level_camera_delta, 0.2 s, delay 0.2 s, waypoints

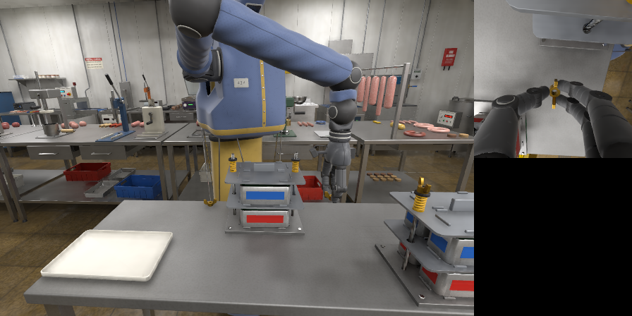R 302 357 692, 0 100 0, 7 0 100, 11, tips 0 -18 176, 15 16 177, -15 15 178. Base. Camera 485, -1 31 95, 100 2 0

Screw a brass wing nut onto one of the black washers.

R472411518501500500489t500507498i500496498m500495498 B500500500
